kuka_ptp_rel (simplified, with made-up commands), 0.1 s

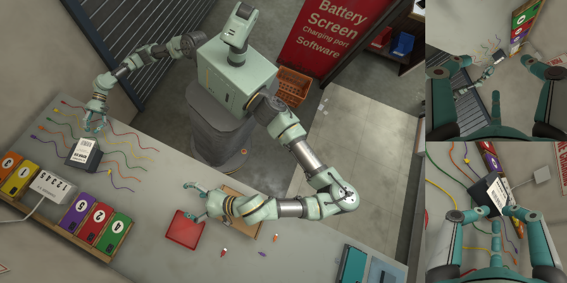R joints 22 52 -17 89 109 -37 23, 627 -353 949, 81 52 -26, 58 -65 49, 25, tips 0 -22 145, 18 10 145, -17 10 145. L joints 118 77 -107 121 -81 52 50, 476 249 1123, 47 -64 -61, 86 50 14, 96, tips 0 56 147, 48 -28 146, -48 -28 147. Torso joints 367. Base. Camera 458 301 1857, -24 -21 -95, -72 69 3

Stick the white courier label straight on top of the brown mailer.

R: PTP_REL {A1 0.95, A2 -1.11, A3 -0.61, A4 -1.09, A5 -0.62, A6 -0.08, A7 -0.23}
R: GRIP(32.7)
L: GRIP(95.3)
